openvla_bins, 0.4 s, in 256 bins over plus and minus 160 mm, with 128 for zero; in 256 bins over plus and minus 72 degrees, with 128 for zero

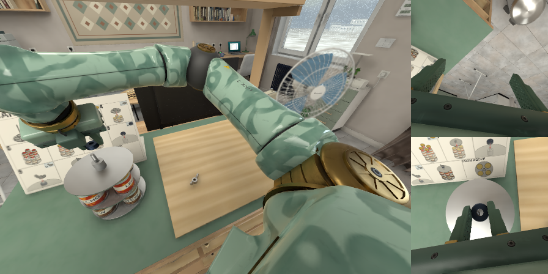R -297 14 362, -26 40 88, 85 -33 40, 27. L -459 218 17, -33 53 78, -61 50 -61, 110. Base. Head -52 39. Camera 489, 0 -78 -63

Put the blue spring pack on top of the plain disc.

123 138 130 128 128 128 37 128 128 128 128 128 128 255 128 128 128 128 128
